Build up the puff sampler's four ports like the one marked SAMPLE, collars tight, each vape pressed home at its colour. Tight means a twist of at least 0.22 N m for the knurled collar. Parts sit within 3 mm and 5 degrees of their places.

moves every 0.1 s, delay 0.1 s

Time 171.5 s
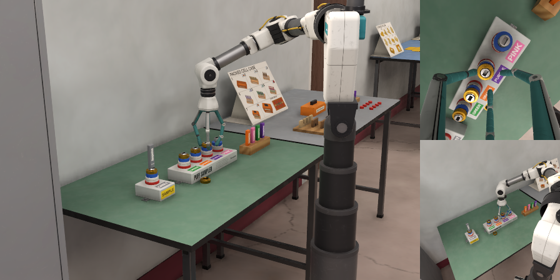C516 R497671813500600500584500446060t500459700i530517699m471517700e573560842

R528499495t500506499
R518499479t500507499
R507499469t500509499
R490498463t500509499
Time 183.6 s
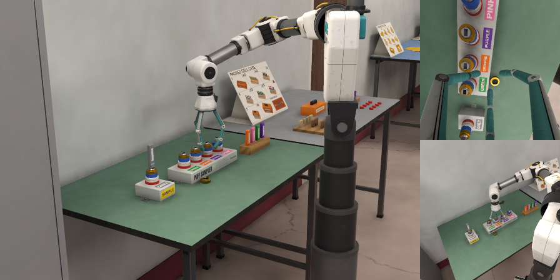C516 R495665785500600500558500419052t500467699i528516700m472516699e560560836

R501507485500477500500
R501508485500477500500
R501508485500477501500
R502509485500477501500e492501495
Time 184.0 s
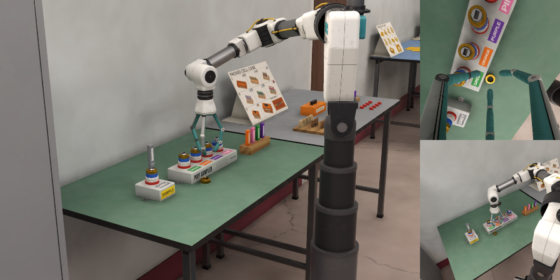C516 R495667780500600500578500438052t500467699i528516700m472516699e557562833

R502509486500478500500e492501495
R501509487500477500500
R501511488500477500500
R501511489500477500500
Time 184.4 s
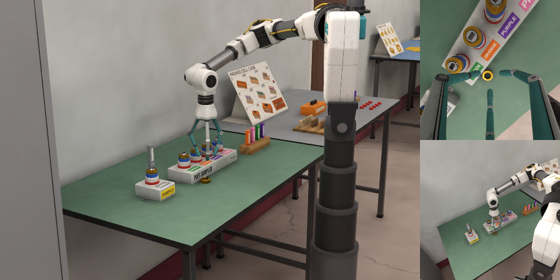C516 R495671775500600500592500461052t500467699i528516700m472516699e554562831

R501512489500478500500
R501512490500478500500
R501513491500477500500
R501514492500477500500
